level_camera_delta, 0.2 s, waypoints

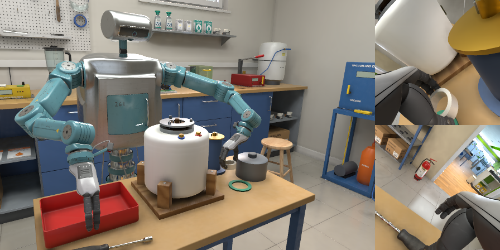R -239 414 614, 0 100 0, 41 0 -91, 74, tips 15 2 124, 21 92 125, 4 92 125. L 195 458 1084, -2 100 -1, 77 2 64, 52, tips 15 -11 124, 22 -78 125, 4 -78 125. Base. Camera 1243, 1 26 97, 100 -3 0

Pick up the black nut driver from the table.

R500501500500500500501t500500500i500500500 L520478513499462503486t502472495i499517497m500511497 B500500500
